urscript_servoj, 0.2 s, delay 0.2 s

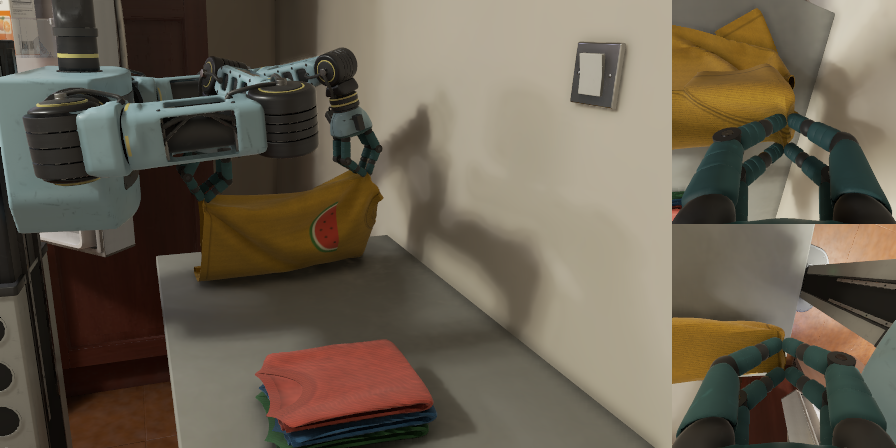R joints 95 6 -83 113 -71 86 93, 232 84 999, -24 10 -97, -94 -26 21, 0, tips 19 -9 128, 19 6 127, -19 8 129, -19 -6 128. L joints 91 39 -79 90 -102 92 66, 570 171 1014, 27 1 -96, 93 27 26, 0, tips 19 10 129, 19 -5 127, -19 -8 128, -19 8 129. Torso joints 666. Base. Camera 233 -1050 1292, 22 93 -30, 98 -22 2
servoj([1.6522, 0.1043, -1.4409, 1.9670, -1.2454, 1.4954, 1.6251]) # right
rq_move(255) # right
set_thumb([0.019, -0.009, 0.128]) # right
set_index([0.019, 0.006, 0.127]) # right
set_middle([-0.019, 0.008, 0.129]) # right
set_ring([-0.019, -0.006, 0.128]) # right
servoj([1.5896, 0.6732, -1.3723, 1.5779, -1.7763, 1.6118, 1.1527]) # left
rq_move(255) # left
set_thumb([0.019, 0.010, 0.129]) # left
set_index([0.019, -0.005, 0.127]) # left
set_middle([-0.019, -0.008, 0.128]) # left
set_ring([-0.019, 0.008, 0.129]) # left
set_torso([0.666])
set_base([0.000, 0.000, 0.0000])

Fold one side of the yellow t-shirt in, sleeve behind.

servoj([1.6274, 0.2090, -1.5201, 2.0659, -1.2827, 1.5040, 1.6461]) # right
set_thumb([0.019, 0.007, 0.120]) # right
set_index([0.019, -0.018, 0.112]) # right
set_middle([-0.019, -0.018, 0.112]) # right
set_ring([-0.019, 0.018, 0.113]) # right
servoj([1.5381, 0.5224, -1.4094, 1.4969, -1.8318, 1.5389, 1.1927]) # left
set_thumb([0.019, -0.008, 0.120]) # left
set_index([0.019, 0.018, 0.113]) # left
set_middle([-0.019, 0.018, 0.112]) # left
set_ring([-0.019, -0.018, 0.112]) # left
